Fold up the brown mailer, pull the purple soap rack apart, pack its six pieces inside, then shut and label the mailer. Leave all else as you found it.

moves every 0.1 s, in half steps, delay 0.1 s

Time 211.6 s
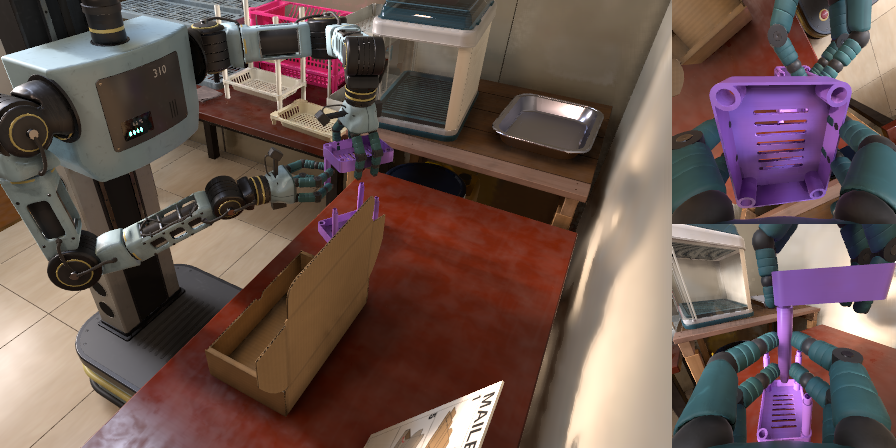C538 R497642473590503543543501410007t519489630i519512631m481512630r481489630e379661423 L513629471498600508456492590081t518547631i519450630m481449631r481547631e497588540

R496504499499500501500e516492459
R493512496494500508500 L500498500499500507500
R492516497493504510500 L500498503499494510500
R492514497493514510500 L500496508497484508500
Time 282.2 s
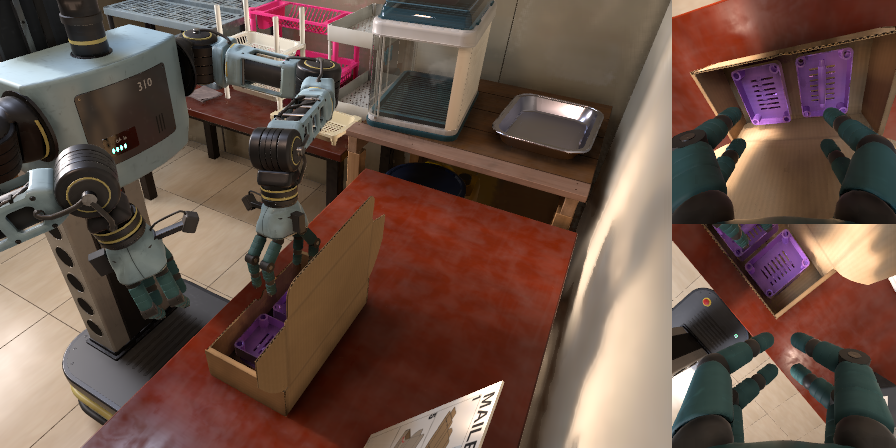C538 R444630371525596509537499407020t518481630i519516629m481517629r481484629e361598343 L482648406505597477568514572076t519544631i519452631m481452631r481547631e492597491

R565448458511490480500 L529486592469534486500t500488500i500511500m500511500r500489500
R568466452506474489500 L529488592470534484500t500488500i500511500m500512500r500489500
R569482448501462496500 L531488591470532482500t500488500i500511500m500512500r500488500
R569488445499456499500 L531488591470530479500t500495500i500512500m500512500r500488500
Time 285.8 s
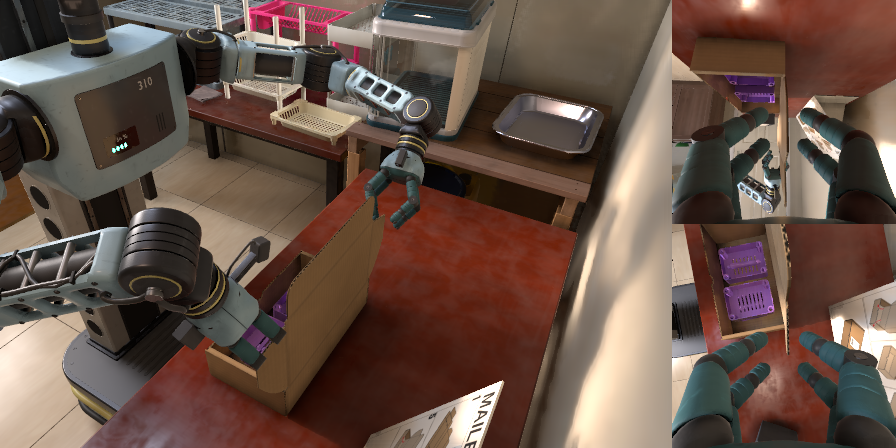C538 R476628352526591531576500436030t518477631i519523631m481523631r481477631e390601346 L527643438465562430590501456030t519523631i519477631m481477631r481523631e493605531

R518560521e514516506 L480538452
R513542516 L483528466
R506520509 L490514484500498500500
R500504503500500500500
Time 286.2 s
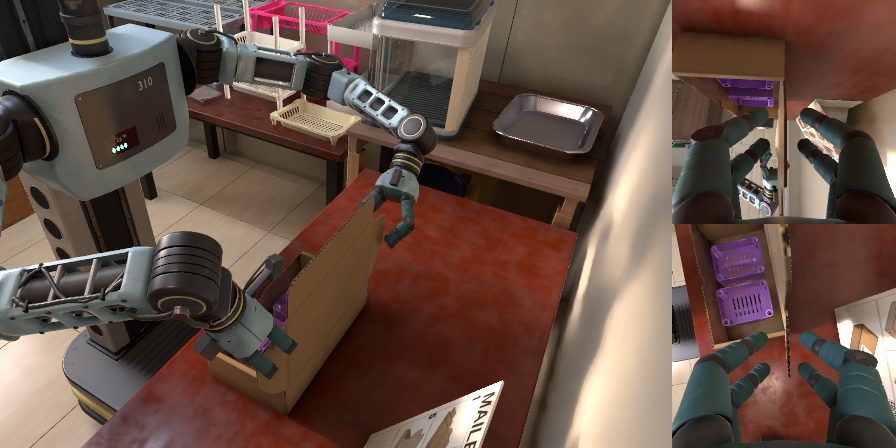C538 R479637355525591532576502435030t518477631i519523631m481523631r481477631e391603347 L524649431465562430590501456030t519523631i519477631m481477631r481523631e493607528

Rt500506500i500496500m500495500r500505500 Lt500495500i500505500m500505500r500494500
hold
Rt500506500i500496500m500495500 Lt500495500i500505500m500505500r500494500
Rt500506500i500496500m500495500r500505500 Lt500495500i500505500m500505500r500494500
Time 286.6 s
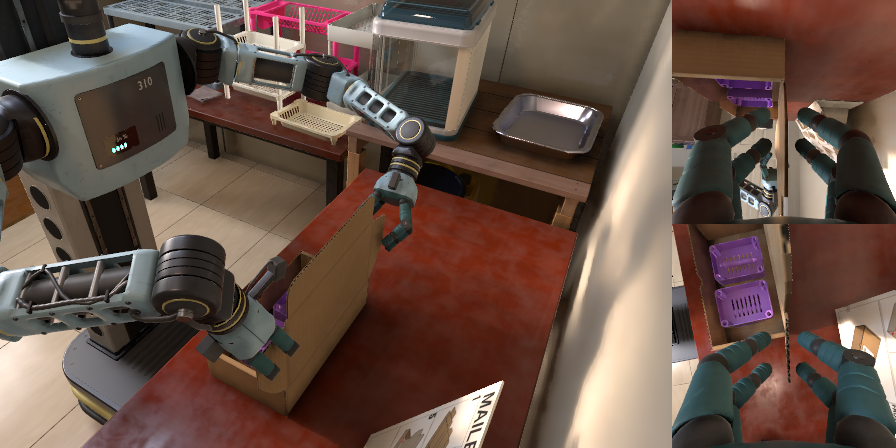C538 R479638355525591532576502435022t518482631i519520631m481519631r481481631e391604347 L524650431465562429590502457022t519519631i519481631m481481631r481518631e493607527

Rt500506500i500496500m500495500 Lt500495500i500505500m500505500r500494500
Rt500506500i500496500m500495500r500504500 Lt500495500i500505500m500505500r500494500
Rt500506500i500496500m500495500r500505500 Lt500495500i500505500m500505500r500494500
Rt500506500i500496500m500495500 Lt500495500i500505500m500505500r500494500
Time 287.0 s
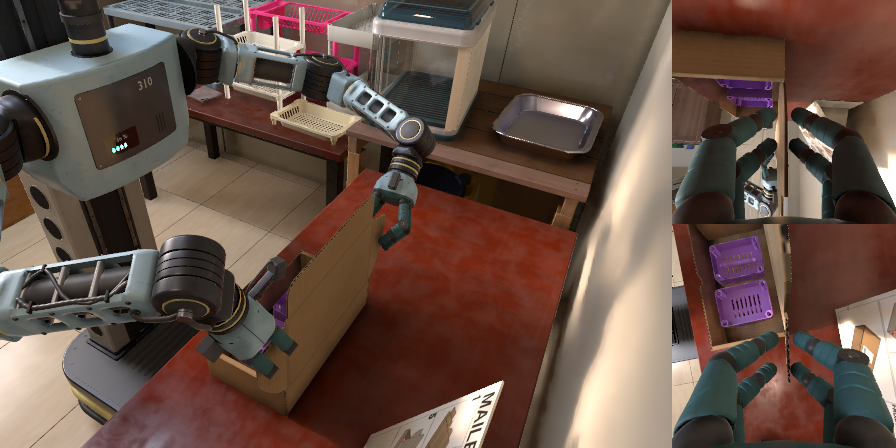C538 R479638355525591532576502435012t518488631i519516631m481514631r481485631e391604347 L524650431465562429590501457012t519514631i519486631m481486631r481512631e493607528

Rt500506500i500496500m500495500r500505500 Lt500495500i500505500m500505500r500494500
Ri500496500m500494499r500505500 Lt500495500i500505500m500505500r500495500
Rt500501499i500496500m500500499r500505500 Lt500495500i500505500m500503500r500499500
R499500501t500500499i500496500r500505500 Lt500496498i500507497m500508497r500492496
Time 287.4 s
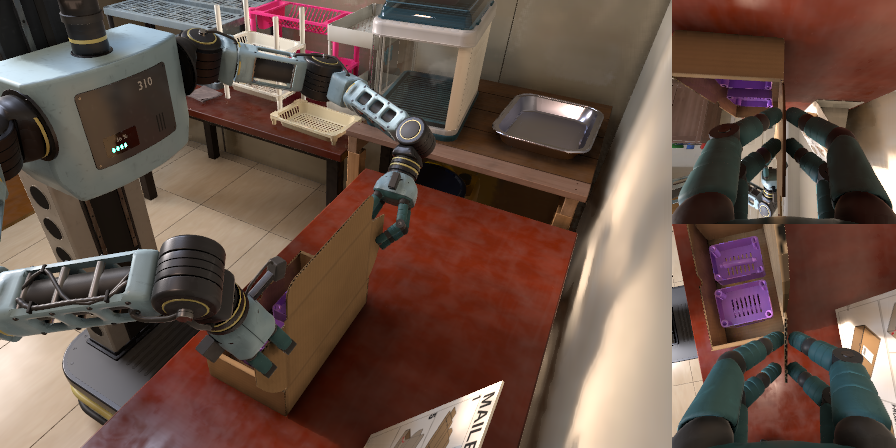C538 R479638355525591532576502435002t518494632i519511631m481510632r481490631e391604347 L524650431465562429590501457001t519508631i519491631m481490632r481507632e493607528

Rt500503499i500499500m500497499r500501500 Lt500487492i500520488m500521488r500478487
Rt500512495i500487494m500483493r500513494 Lt500479487i500531478m500533478r500467477
Rt500521489i500474484m500470483r500525484 Lt500477486i500533476m500535475r500465474
Rt500525484i500466476m500465475r500532476 Lt500478486
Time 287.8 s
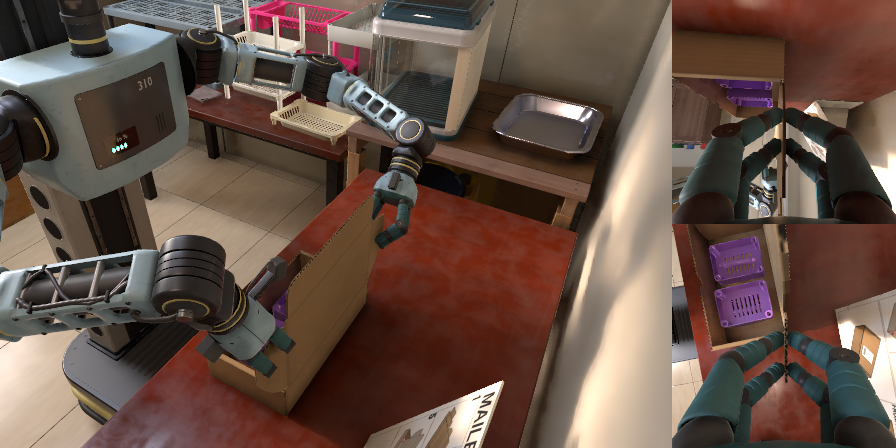C538 R479638355525591532576502435000t518495631i519509631m481508631r481494631e391604347 L524650431465562429590501457000t519506630i519493630m481492631r481505631e493607527

Rm500466476
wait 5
R499498501500502500500 L499498501500498500500
R499498501500512503500 L494498503504484501500
R497496503501522504500 L490498504506470503500
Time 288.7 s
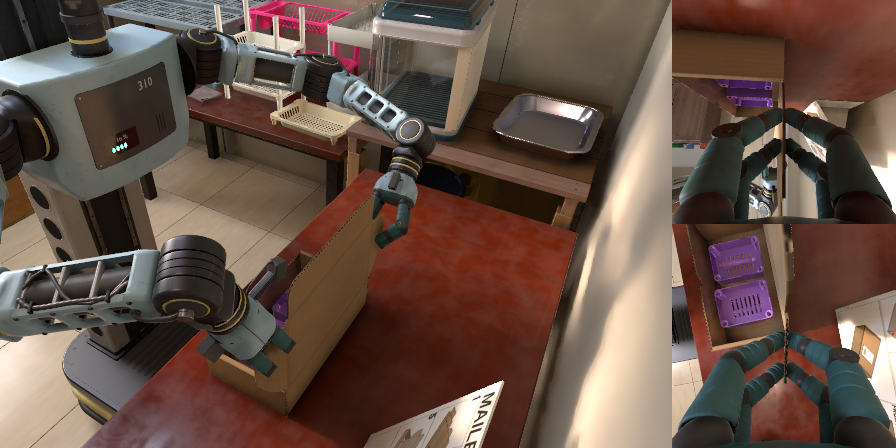C538 R479638355525592531575502434000t518496631i519509630m481508630r481495630e391604347 L524650431466562429591502459000t519506630i519493630m481492631r481505631e493607528

R499496504501530507500 L486496503507458504500e491480548
R497496506501532507500 L484496504507454504500
R497498506501534507500 L483496503506454506500
R497498508501536507500 L482498501504454504500
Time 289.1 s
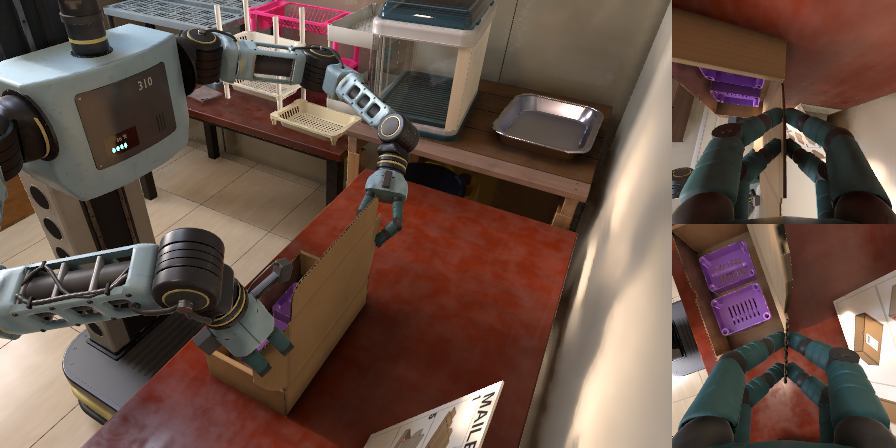C538 R479638355527592528564505423000t518496631i519509630m481508630r481495630e390604347 L522650431481564425598505480000t519506630i519493630m481492631r481505631e492605535

R494498511501542504500 L482498501504454501500
R493496513499544501500 L479496501506452500500
R490498516497546500500 L477496500504452499500
R491498517497548500500 L476498499501452499500
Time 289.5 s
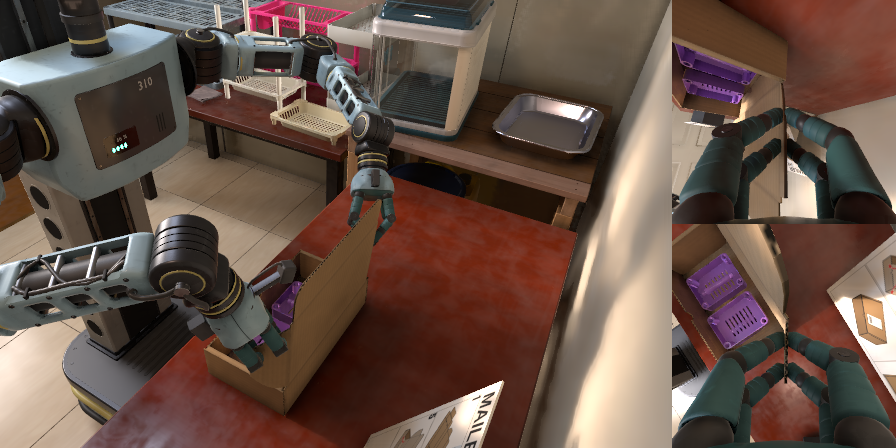C538 R479638357530593521544506410000t518496631i519509630m481508630r481495630e388604346 L520650431501566425600506507000t519506630i519494630m481492631r481505631e490601542

R491498517497548500500 L475498497501454499500
R491498520496548499500 L473500496501454496500
R491498520496546499500 L475500494501454496500e504504490
R490498521496548496500 L476500493499452493500e507512482
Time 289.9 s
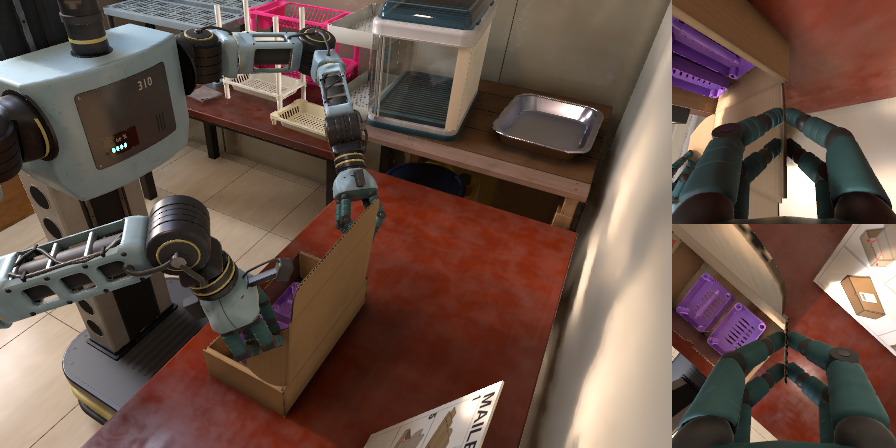C538 R478638360535593508515503401000t518496631i519509630m481508630r481495630e384604345 L516649431525566429593503536000t519506630i519494630m481492631r481505631e489598544

R490500521496546493500 L476502493496452493500e509522475
R489502523494546491500e489496497 L476502493496452490500e510532468
R487502524494546489500 L477504491494452489500
R486504525493546487500 L477504491493454487500
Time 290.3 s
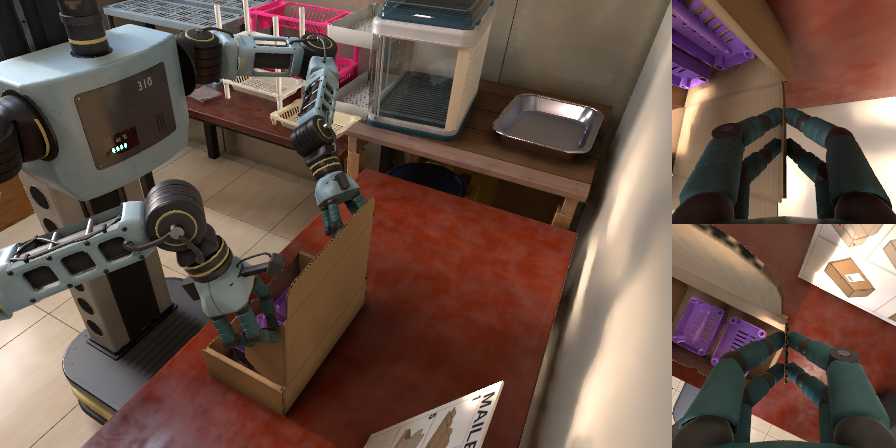C538 R476638363539592497491500400000t518496631i519509630m481508630r481495630e383604345 L513650430544563436582500557000t519506630i519494630m481492631r481505631e490601541

R487504527494544486500 L477506491490454487500
R487506527494544483500 L477508491490454487500
R487506527496544482500 L477508491487454487500
R486508525494542480500t500523486i500467476 L476510493486456486500
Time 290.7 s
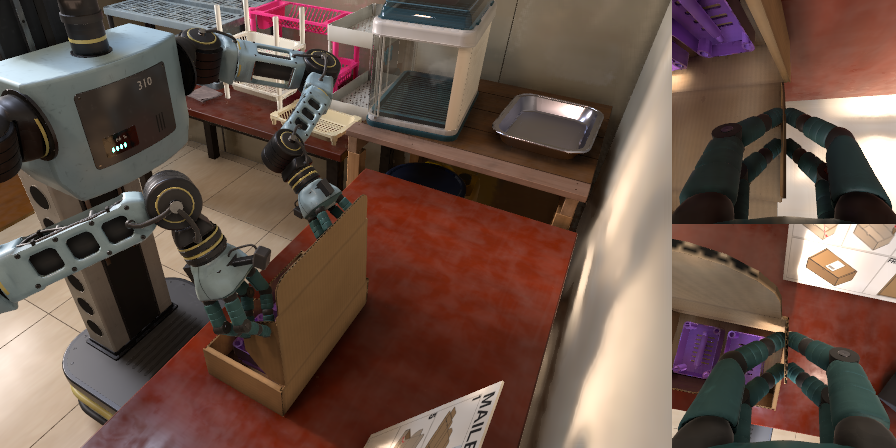C538 R474639367544587481462499407000t518496631i519509630m481508630r481495630e382605345 L510651429566555448562499578000t519506630i519494630m481492631r481505631e492610531

R482512527493538476500 L476512496483458480500
R479518527489534472500 L475516497480464477500e493550434
R473522527489528466500 L475520500477470472500t500479487m500534474
R470528527486522463500 L475524503476476470500
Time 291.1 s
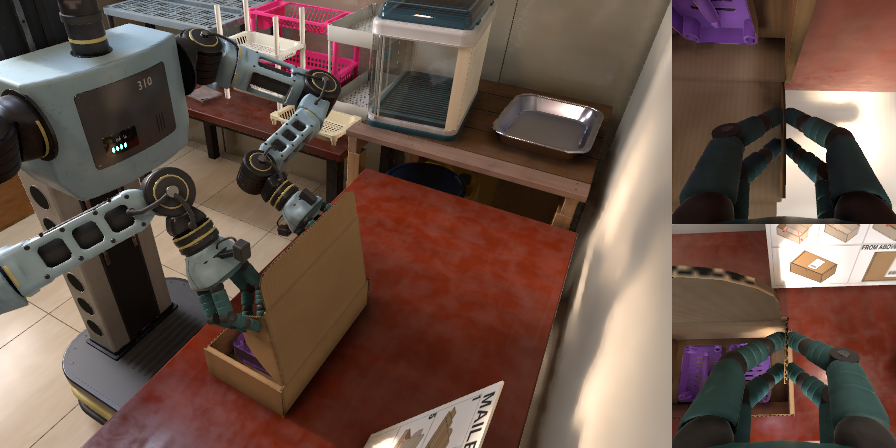C538 R471641371552579466444501417000t518496631i519509630m481508630r481495630e381608345 L506653428581541458545502589000t519506630i519494630m481492631r481505631e491618520

R469532525485512462500e462560513 L477526508476486465500
R469538523479504462500e450578521 L479530513477494463500
R477544514475492466500e438574522 L484530516483508460500
R487546507472484472500e438554520 L487528516489516463500
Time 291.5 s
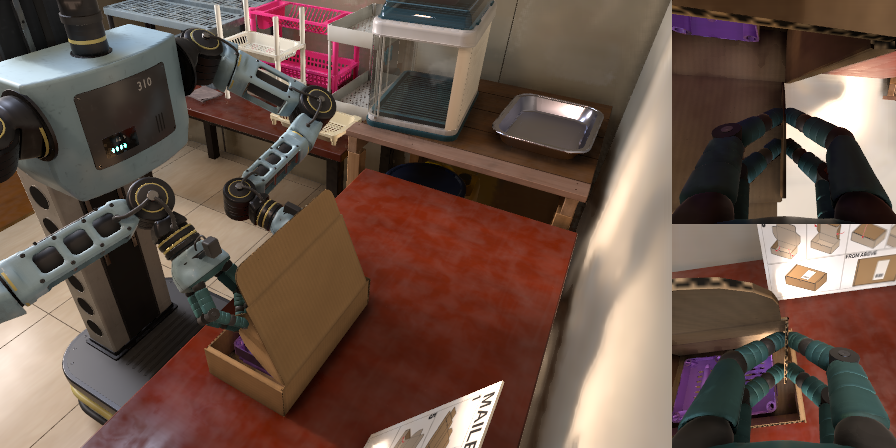C538 R467645374564564457441506420000t519496631i519509630m481508630r481495630e376615347 L503656429589521460540506591000t519506630i519494630m481492631r481505631e488624517

R496536501479484482500e453530513 L493518513496516473500
R499524501 L494510508
hold
hold
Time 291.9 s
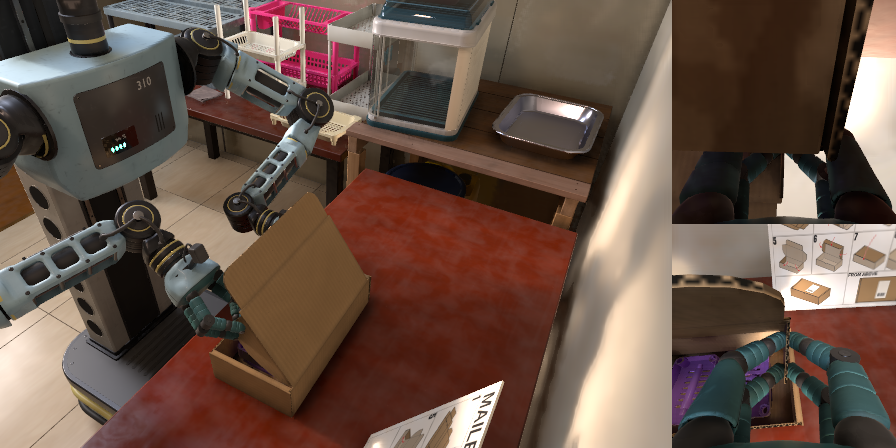C538 R466649375574551456447503415000t519497630i519509630m481508630r481495630e367622349 L502659431588506452548502588000t519506630i519494630m481493630r481505631e487626519

hold
Rt500517490i500473483m500473484r500524484
Rt500506498i500490496m500490496r500509496
Rt500499500i500501500m500501500r500499500
Rt500497500i500503500m500503500r500497500
Rt500495500i500504500m500504500r500495500
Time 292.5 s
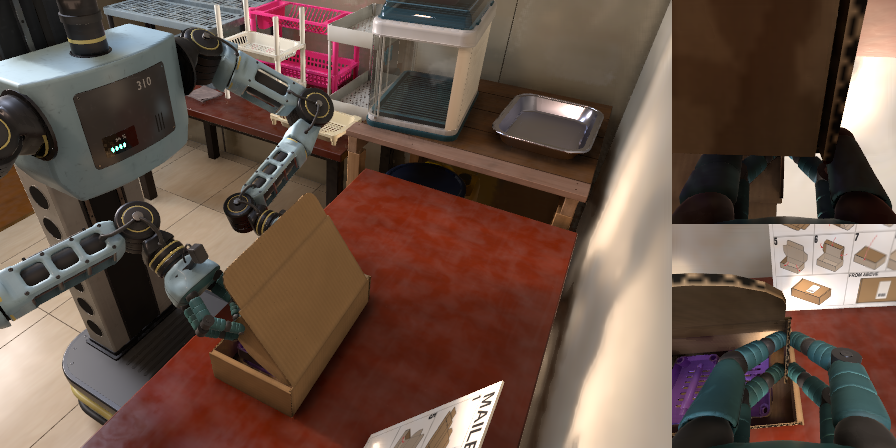C538 R466649375574551456447503415000t519496631i519512631m481510631r481494630e367622349 L502659431588506452548502588000t519506630i519494630m481493631r481505631e487626519

Rt500488500i500508500m500508500r500490501 L499498499
Rt500490500i500509500m500508499r500492501
Ri500504500m500507499
Ri500498500
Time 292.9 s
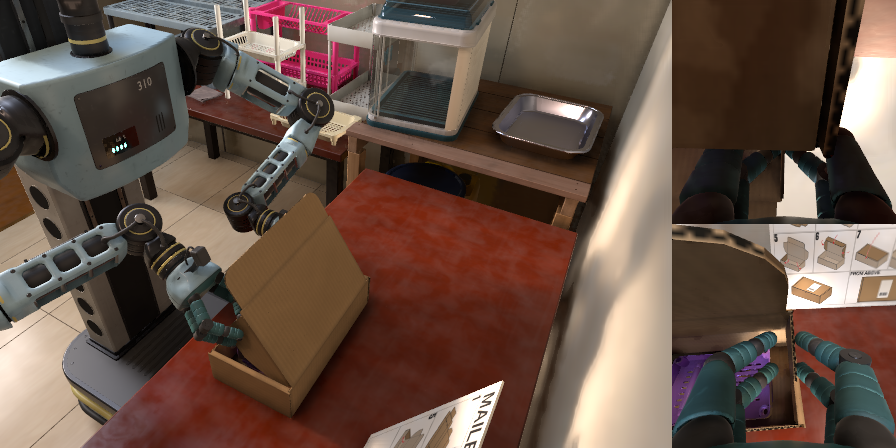C538 R466650374573552456447502415019t519485631i519520631m481520631r481485631e367622349 L502659431588506452548502588000t519506630i519494630m481493631r481505631e487626519

Ri500496500
R499498501500500503500t500498500i500499500m500501499r500498500
R496494504506498514500m500499500r500498500e504504501
R490488507513494527500r500498500e508510506
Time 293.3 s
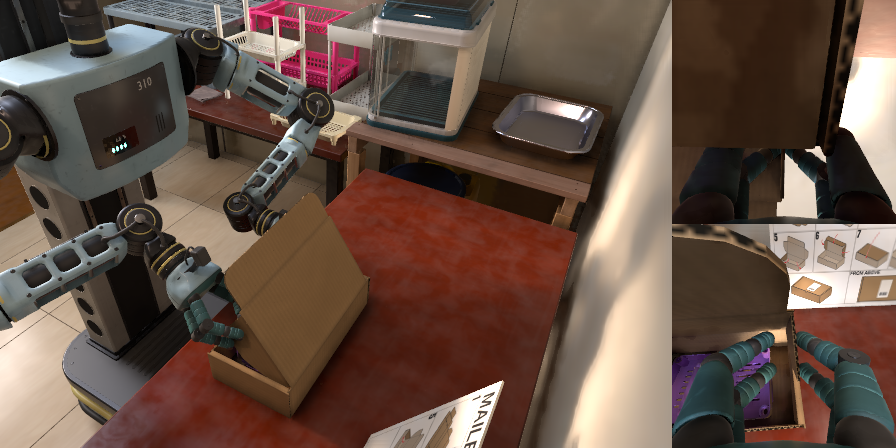C538 R466650374573553456448502415019t519483631i519518631m481522630r481484631e368622349 L502659431588507452548502588000t519506630i519494630m481493631r481505631e487626519

R483480511518492538500m500496501e513508504
R477472511520488542500e517496497
R467460501517484542500i500499500m500496500
R459448487513480541500m500496500
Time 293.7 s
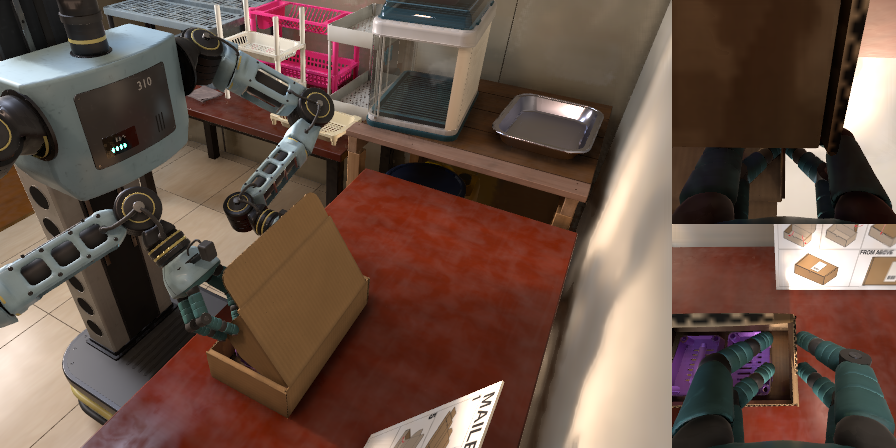C538 R462647376560573467453499412021t519482631i519519631m481520631r481482631e370622349 L502659431588507452548502588000t519506630i519494630m481493631r481505631e487626519

R448438479511476540500
R442436476511474540500m500499500
R446438474511472540500e480438480 Lt500480488
R458440472510472538500t500494500i500506500m500506500r500494500
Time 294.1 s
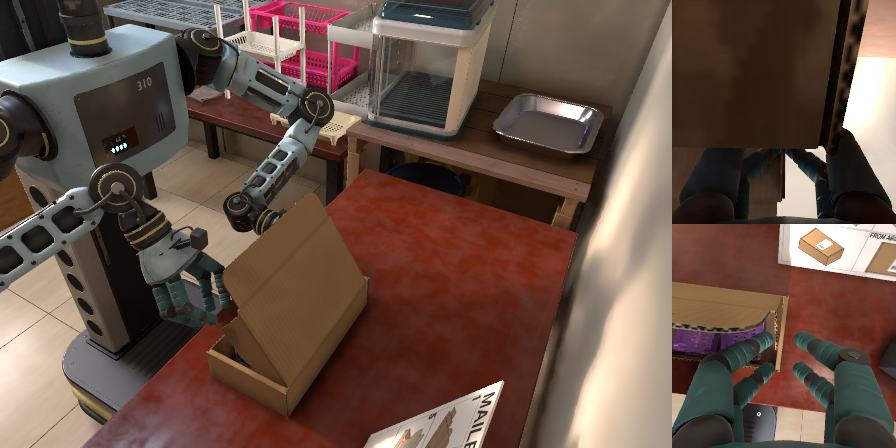C538 R453637373546587480467496406020t519482631i519518631m481518631r481482631e366612345 L502659431588507452548502588000t519506630i519494630m481493631r481505631e487625519

R476448476506468534500t500485500i500515500m500516500r500485500
R492456483498464527500
R503464492493460521500
R510466496490456518500
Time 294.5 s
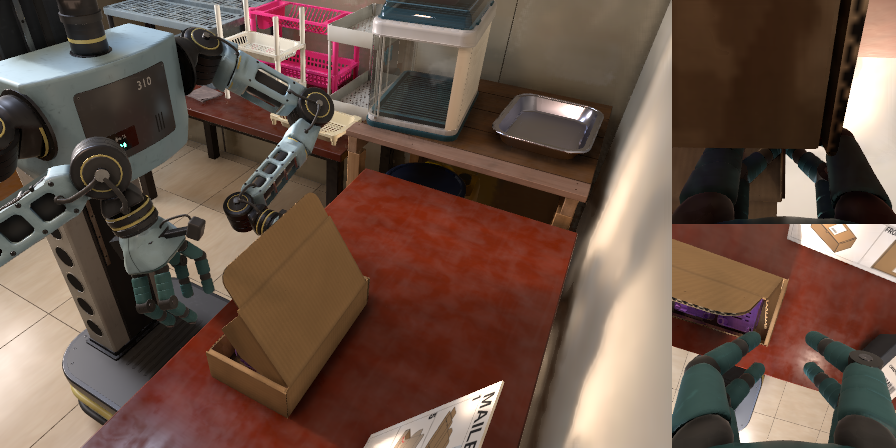C538 R450629369533594489487493401048t519468631i519531631m481532632r481469631e369608344 L502659431588507452548502588000t519506630i519494630m481493631r481505631e487625519

R513468499490456516500e541486499
R513470499490456516500e537474497
R513470499489456514500e534466497
R513470499490456516500e530460496
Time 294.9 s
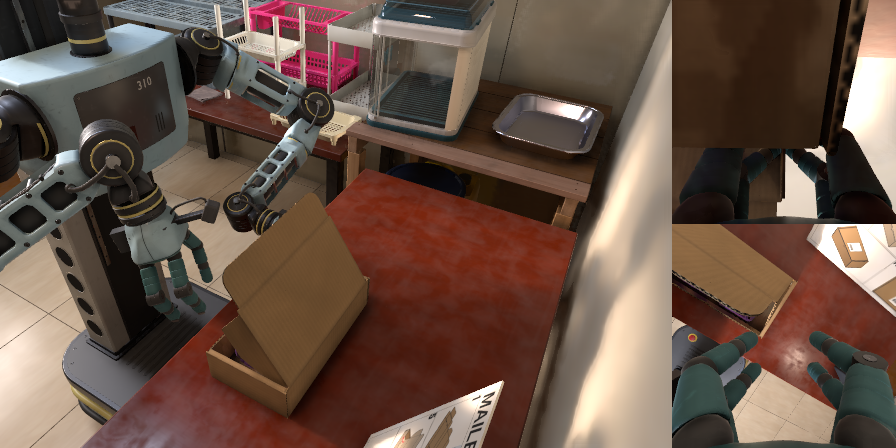C538 R452625369528596491511488401050t519467631i519533631m481533631r481467631e374606344 L502659431588507452548502588000t519506630i519494630m481493631r481505631e487625519

R513468499491454514500e524456496
R513468499493454513500e524458499
R511468497493454513500e523456500
R514470503493456513500e524454501 Le499500499
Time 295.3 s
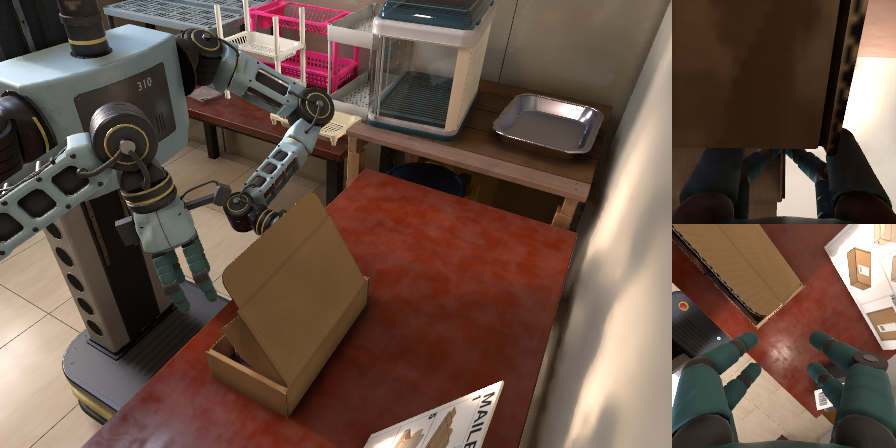C538 R454620369522597493538485409050t519467631i519533631m481533631r481467631e379599343 L502659431588507452548502588000t519506630i519494630m481492631r481505631e487626519

R524474518494458511500e538458504
R539478543496460510500e558458513 Le500500497
R558486569497464508500e581456524
R572490592496466507500e595448536
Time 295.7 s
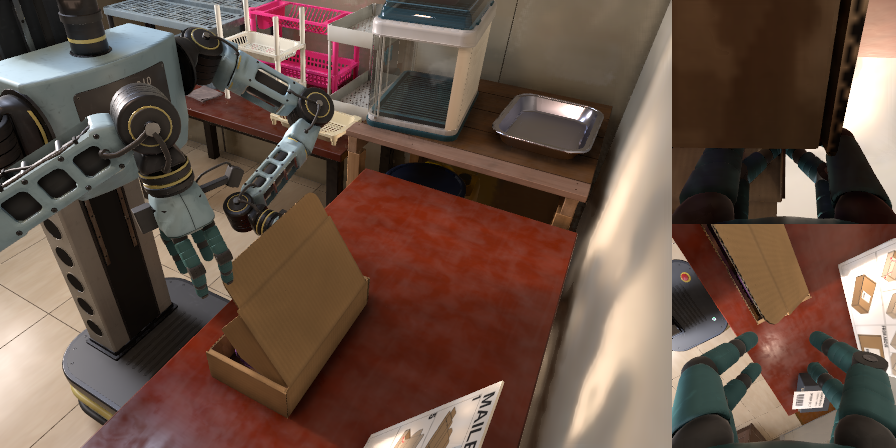C538 R459616372516599495560486421050t519467631i519533631m481533631r481467631e385592344 L502659431588507452548502588000t519506630i519494630m481493631r481505631e487625519

R580494606496468507500e607458548
R583494612494470506500e610466560
R584496613496470504500
R584498613496470504500
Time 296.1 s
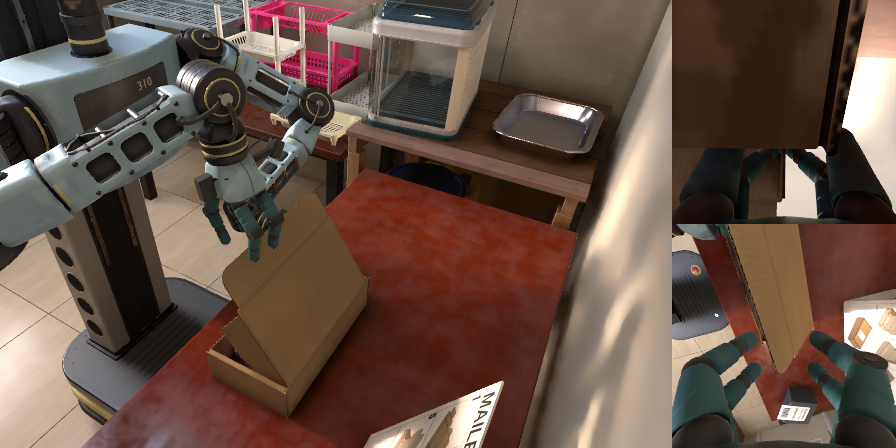C538 R472615389512599494574487434050t519467631i519533631m481533631r481467631e402584351 L502659431588507452548502588000t519506630i519494630m481492631r481505631e487625519

R584496613499470504500
R584500613499470504500
R582520608500476503500
R573538596500484500500
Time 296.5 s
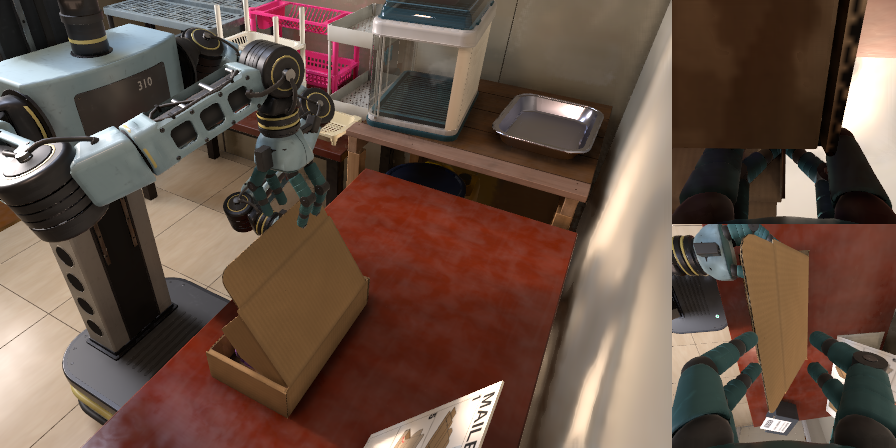C538 R487615408509599495585490449050t519467631i519533631m481533631r481467631e420581366 L502659431588507452548502588000t519506630i519494630m481492631r481505631e487625519

R548538565
R524524535
R506508511
R499500501500500497500
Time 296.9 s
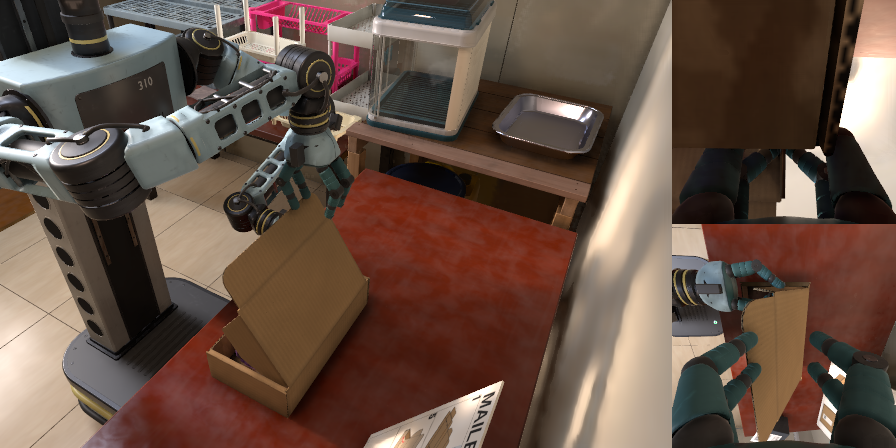C538 R495620418508600495588490453050t519467631i519533631m481533631r481467631e429582379 L502659431588507452548502588000t519506630i519494630m481492631r481505631e487625519

R499498499
hold
R491514506
R477538514500502500500e497516489
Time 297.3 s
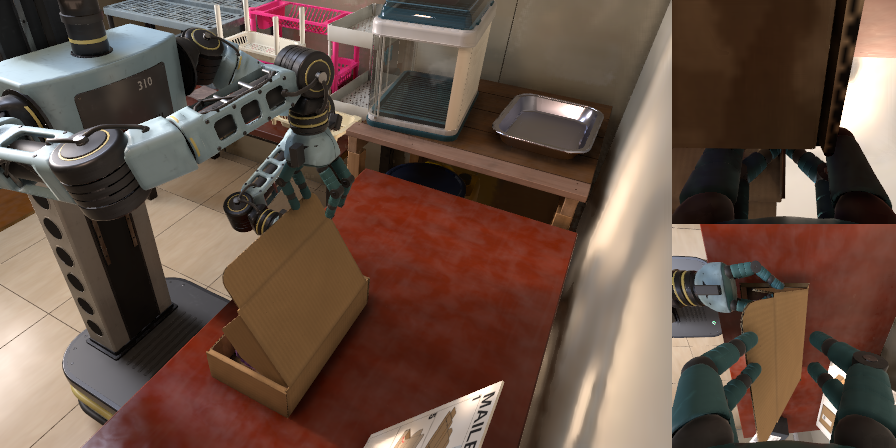C538 R495620418509599495588489453050t519467631i519533631m481533631r481467631e429583379 L502659431588507452548502588000t519506630i519494630m481492631r481505631e487625519

R469562520500504500500e493526482
R469578517e492532480
R482584510
R497586500t500497501
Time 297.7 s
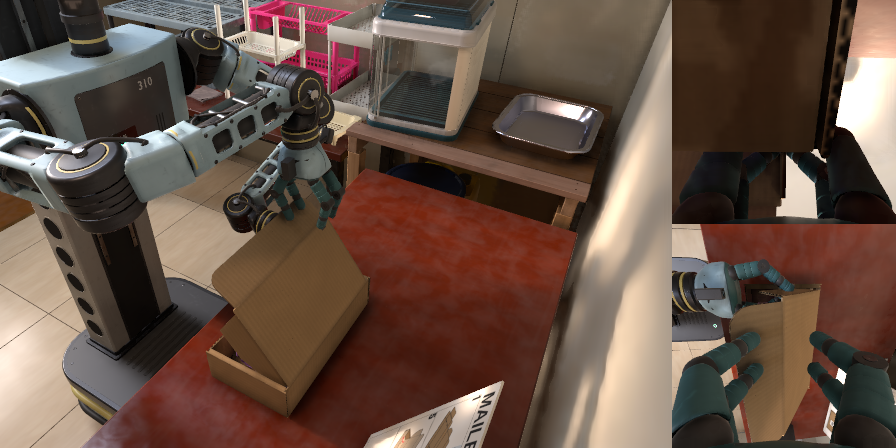C538 R491629421509599495587489452047t519470630i519533631m481533631r481470631e428586376 L502660431588506452548502588000t519506630i519494630m481492630r481505631e487626519

R499564490t500502500i500495499m500494499r500505500
R482520484t500511499i500484497m500483497r500516497
R456482470t500518496i500473492m500473492r500527492
R435466446t500515496i500476493m500476492r500522493
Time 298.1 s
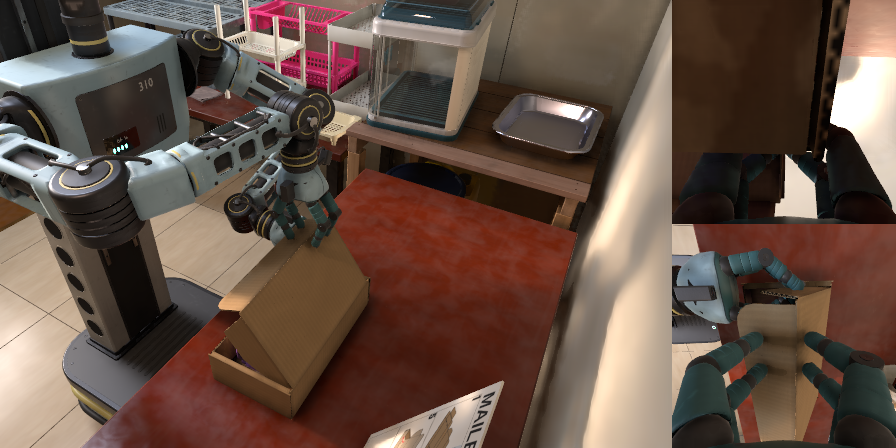C538 R490637420509599495587490451033t519475630i519524630m481525630r481478629e427591374 L502659431588506452548502588000t519506630i519494630m481492630r481504631e487626519

R438474440t500509498i500488497m500487496r500511497
R459486456t500487504i500515505m500515505r500481506
R482494479t500479505i500522506m500522506r500477507
Rt500477504
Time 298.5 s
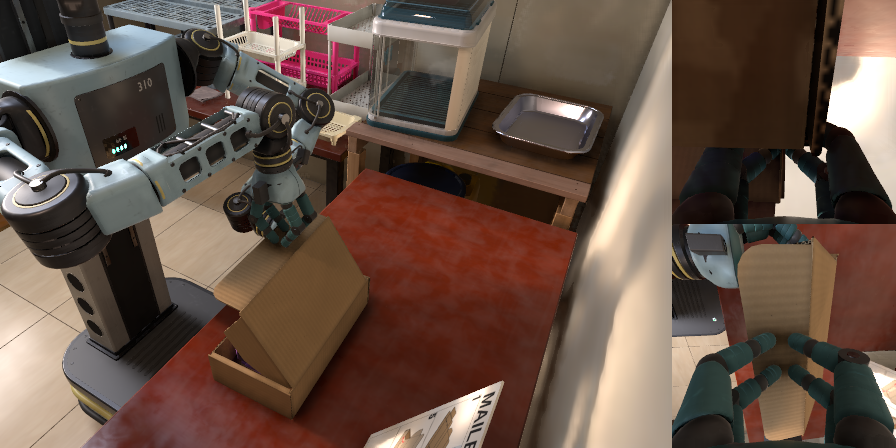C538 R481633412510599495587489451020t519481629i519516629m481517629r481484629e420590365 L502659431588506452548501588000t519506630i519494630m481492630r481504631e487626519

Rt499483502
Rr500496500
R497498500500500500500t500499500 L497498500500500500500
Rt500507499r500497500
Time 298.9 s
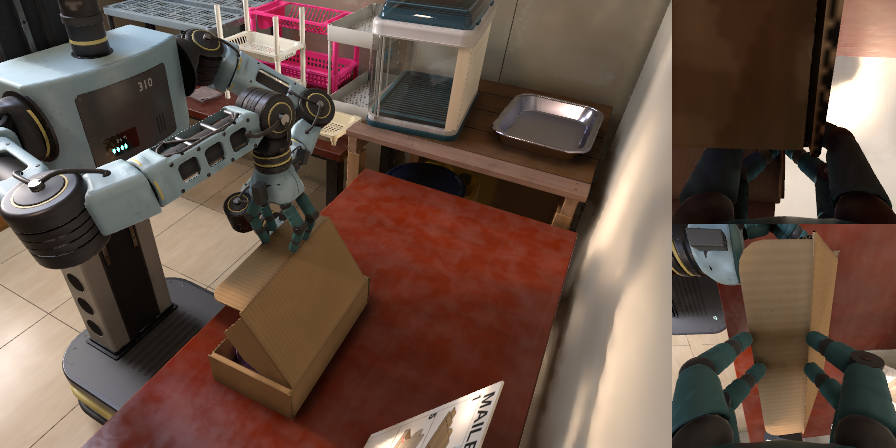C538 R481633412509599495587490451053t518461632i519529631m481530631r481472631e419590364 L502659431588506452548502588000t519506630i519494630m481492630r481504631e487626519

R497500500t500508499
Rt500506499r500496500 L499500499
Rt500503500
Rt500503500r500496501
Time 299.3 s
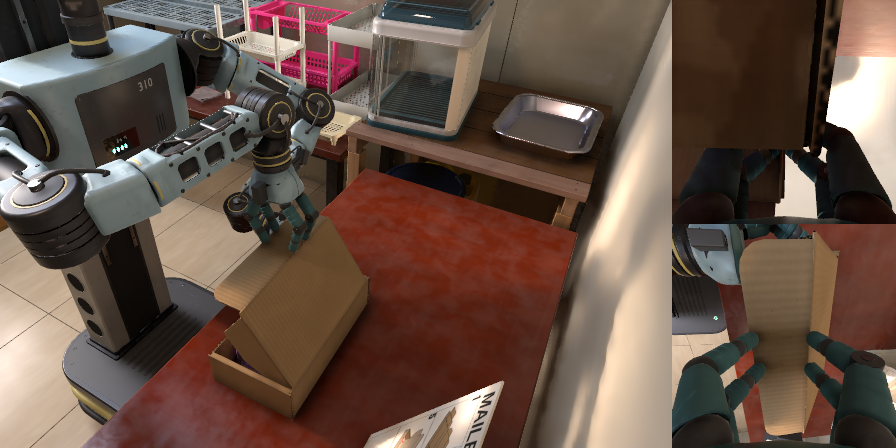C538 R481633412509599495587490451046t518468631i519530631m481530631r481472630e419590364 L502659431588506452548501588000t519506630i519494630m481492630r481504631e487626519

Rr500496501
Rt501503500r500496501
Lt500480489m500535474r500466474
Rr500495501
Rt500504500
Lt500487493i500523486m500525485r500476485
L497496500t500497498i500506497m500506497r500494497
Rt500504499 L496494501t500501500i500498500m500498500r500502500
L496492501t500503500i500496500m500496500r500503500
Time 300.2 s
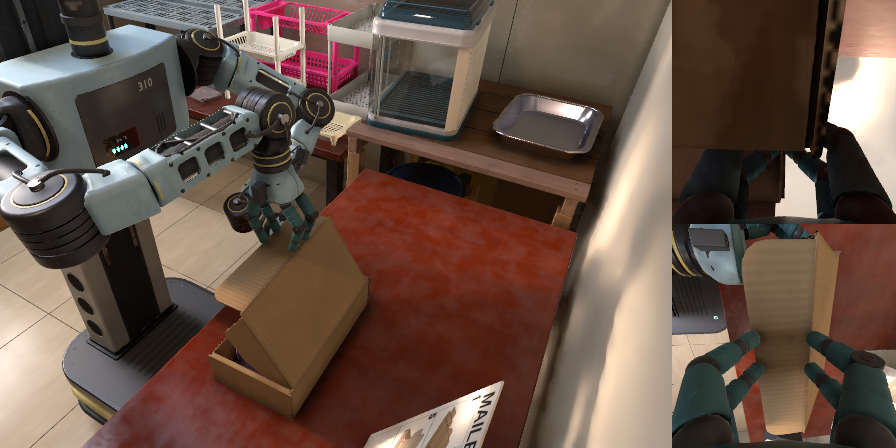C538 R481633412509599495587490452044t519469632i519530631m481530631r481470631e419590364 L502659431588506452548502588000t519507630i519493630m481492631r481505631e487626519

Rr500501500 L494492503t500505500i500494500m500494500r500508500
Rr500503500 L494492503t500506500i500494500m500494500r500509499
R499502499 L483492508m500497500r500506499
L450490527r500503500
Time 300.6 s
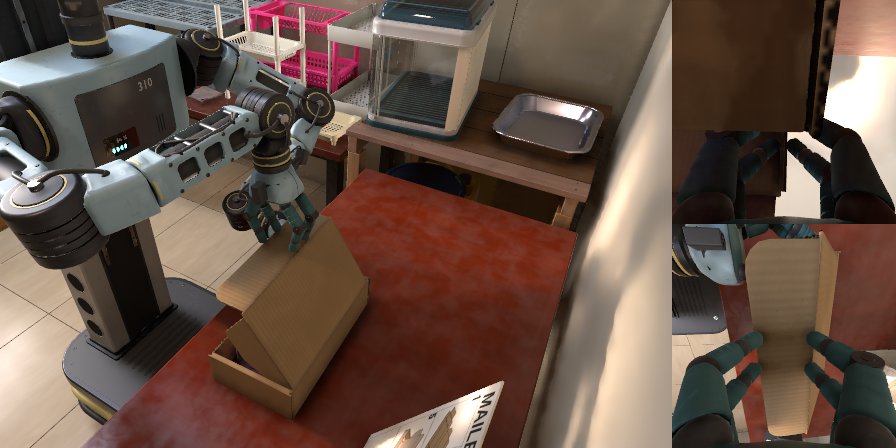C538 R481633412509599495587490452042t519472631i519530631m481530631r481468632e419590364 L501658431588506452548502588011t519514630i519487630m481485631r481514631e488625519

Rt499500500 L422490552t500509500i500491500m500492500r500509500
Rr500502499 L428488580t500520501i500479501m500480501r500520501
Rt500499500 L457488596t500530500i500469500m500470500r500530500e483500582
Rr500502499 L491488596506500500500t500526500i500472500m500473500r500527500e487478598
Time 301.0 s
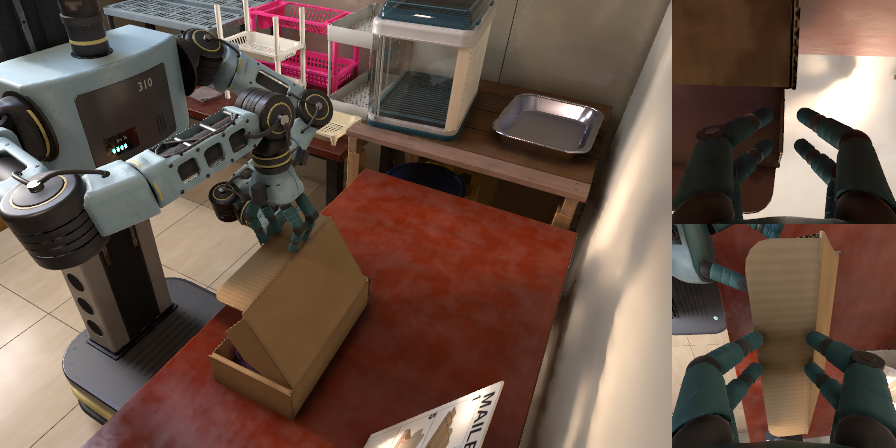C538 R481633411509599495587490451042t518472631i519530631m481530631r481469631e419590364 L491656440587507452548502588039t519529631i519473631m481473632r481527631e486627526

Rt500498501r500502500 L511492582514502503500m500482499e491462593
L518496550527504507500
Rt500498501 L518504516537506511500r500504500
L521510487541510513500
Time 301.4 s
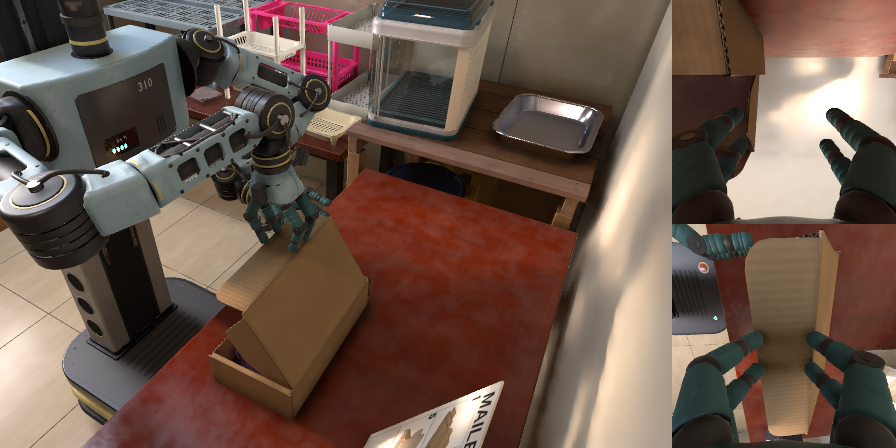C538 R481633411509599495587490451042t518471631i519530631m481530631r481471631e419590364 L492655453586514451550494587082t519549631i519451631m481451631r481549631e485621539

Rt500498500r500499500 L521516476542512514500
Rt500497500 L524516473544514516500
L523510475544516516500
L523504477542520517500
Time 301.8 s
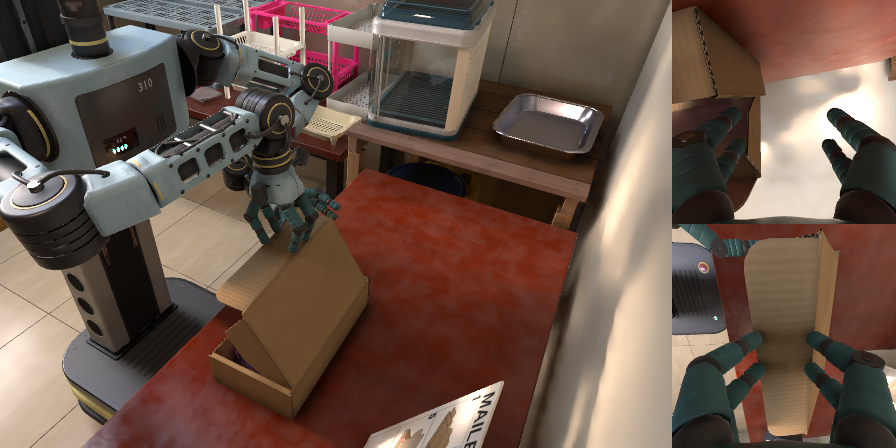C538 R481633411509599495587490451043t518471631i519530631m481530631r481471631e419590364 L496658450582531451555480581083t519550631i519450631m481450631r481550631e487617539

L520498483541522516500
L518494487540522517500
L517492492538524516500e510448507
L513488496538526516500
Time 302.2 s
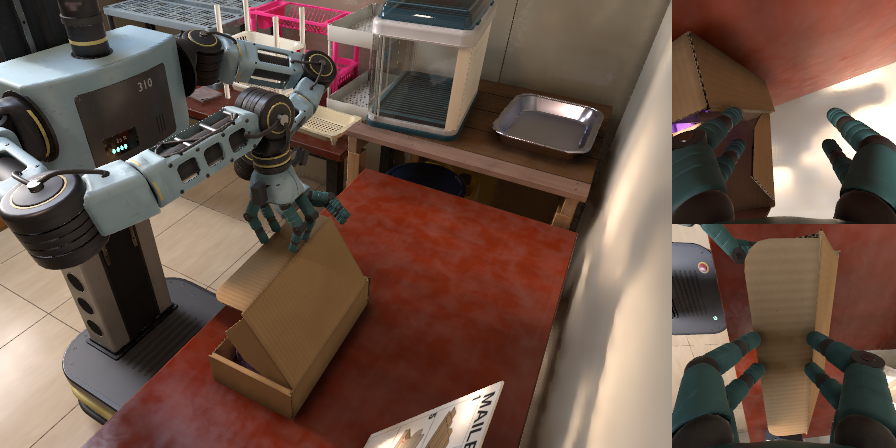C538 R481633411509599495587489451044t518469631i519530631m481530631r481471631e419590364 L499659446572550452567467567083t519550631i519451631m481450631r481550631e489610540

L507482501537528517500
Rt501500500 L500480508537528517500
L496480510534530517500
L497484508532532518500
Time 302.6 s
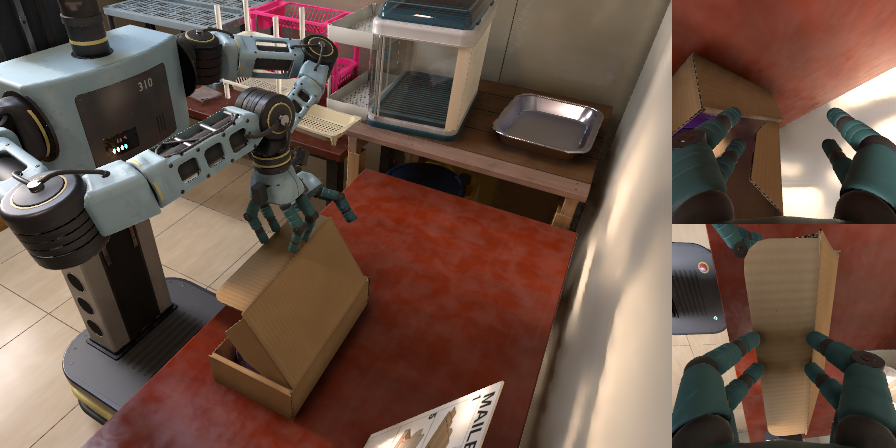C538 R481633411509599495587490451045t518469631i519530631m481530631r481470631e419590364 L501657446560566455579461548083t519550631i519450631m481450631r481550631e489601542

Rt500500501r500499501 L501490504530532518500
L507494499530534518500
L510496493527534518500
L513496490527536518500
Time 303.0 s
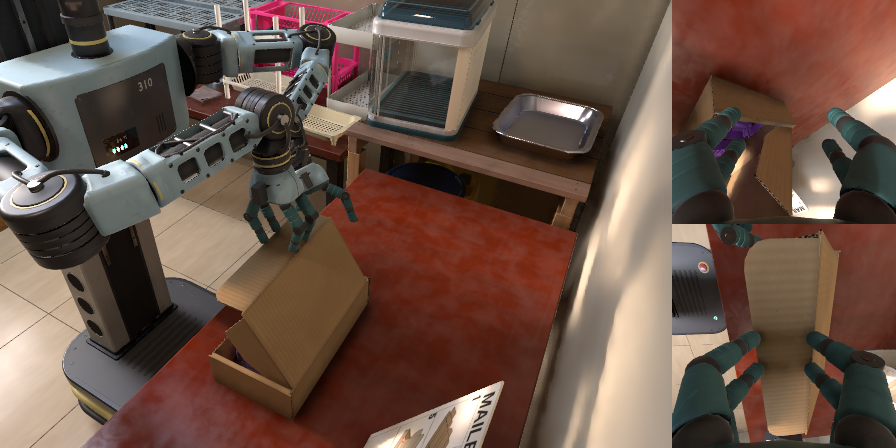C538 R481633411509599495587490451044t519469632i519530631m481530631r481470631e419590364 L501656447542581459591464521083t519550631i519450631m481450631r481550631e489595543

L513496490524538518500
Rt500501500 L513498490523538520500
Rt500501499 L513498490521538521500
Rr500500499 L514498489518540521500
